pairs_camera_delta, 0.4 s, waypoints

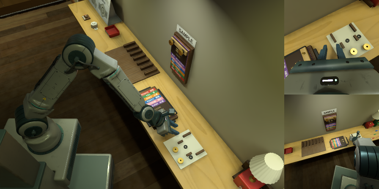R 159 165 1052, 69 41 60, 6 79 -61, 30. Base. Camera 984, -1 -61 -79

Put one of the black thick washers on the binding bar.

position x=+39 y=+58 z=-32 rotation rx=+0.3 ry=+11.5 rz=+15.8 | base forward=+0 left=+0 turn_left=+0.0
